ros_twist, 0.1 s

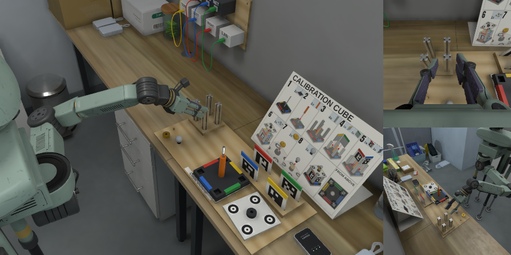R 784 212 140, 78 2 -63, 3 -100 0, 40. Base. Camera 250 -649 985, 37 63 -68, 86 -50 1

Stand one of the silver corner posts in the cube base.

twist: {linear: {x: 0.064, y: 0.004, z: -0.076}, angular: {x: 0.00, y: 0.00, z: 0.00}}
gripper: {position: 0.040}
cmd_vel: {linear: {x: 0.000, y: 0.000}, angular: {z: 0.00}}
